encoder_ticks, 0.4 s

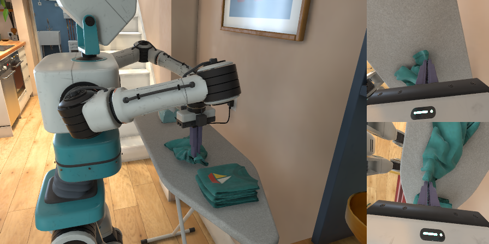R joints 107 22 -107 108 -79 75 -17, 400 -50 962, 3 0 -100, 98 17 3, 3. L joints 102 38 -112 98 96 -74 -46, 487 189 927, 4 0 -100, 97 -23 4, 3. Torso joints 389. Base. Camera 85 -860 1434, 29 88 -38, 95 -30 2
3265,2293,826,3274,1145,2898,1852,3,3214,2484,774,3159,3143,1209,1521,3,389,0,0,2048

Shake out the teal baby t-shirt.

3313,2290,854,3257,1170,2929,1865,1,3290,2521,789,3215,3164,1172,1580,1,389,0,0,2048
